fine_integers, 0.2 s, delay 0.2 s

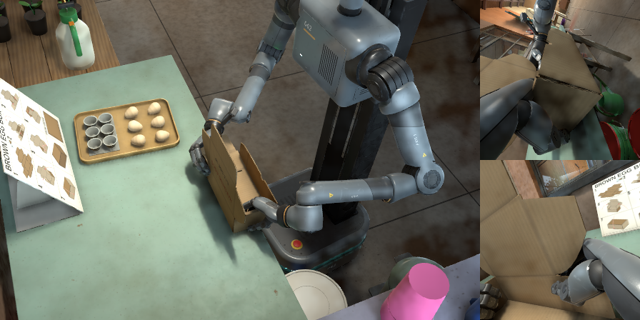R 501 25 843, 17 88 -45, 97 -7 23, 0, tips 17 41 123, 24 55 124, 6 51 124, -13 48 121. L 476 229 803, 55 -18 -82, -2 97 -23, 12, tips 15 -31 123, 25 -59 124, 6 -59 124, -14 -63 123. Base. Camera 962 914 2080, -35 -54 -76, -87 49 4
50087,2523,84346,-15515,-16704,-11976,0,1681,4051,12293,2421,5497,12431,560,5136,12381,-1268,4845,12134,47623,22890,80270,-1079,25494,-2871,1190,1518,-3065,12254,2458,-5872,12371,560,-5939,12449,-1400,-6328,12272,0,0,0

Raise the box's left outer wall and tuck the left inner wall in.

49927,2585,83322,-15607,-16722,-11744,0,1773,7255,10663,2220,2994,11041,560,3439,11284,-1272,4613,12004,47780,23114,79148,-1051,25406,-2901,1702,1568,-2927,12253,2445,-6124,12391,560,-6125,12457,-1396,-6442,12275,-2,0,-3
